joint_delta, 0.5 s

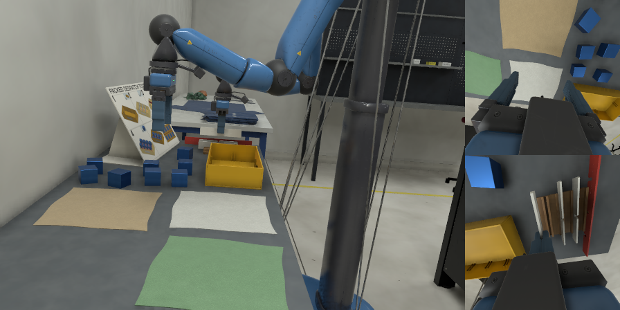R joints 1 -11 109 0 -97 -2, 369 -222 906, 1 0 -100, 1 -100 0, 3. L joints 16 17 96 0 -114 -16, 511 342 1021, 0 0 -100, 0 -100 0, 94. Torso joints 822. Base. Camera 347 1302 1193, -2 -97 -25, -100 0 7

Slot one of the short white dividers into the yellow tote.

R320491529503475680497 B500500500
